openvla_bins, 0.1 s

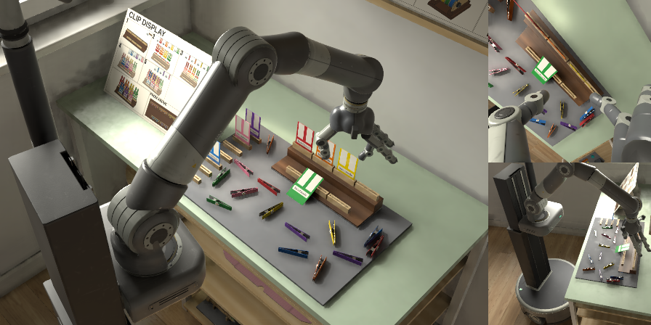R 271 -25 1724, -2 67 74, 100 2 1, 76, tips 0 -50 176, 30 125 157, 0 49 178, -30 124 157. Base. Camera 1361, 0 -72 -69

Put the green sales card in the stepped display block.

117 130 139 125 152 148 128 128 128 128 128 128 128 128 128 128 128 128 128 128 128 128
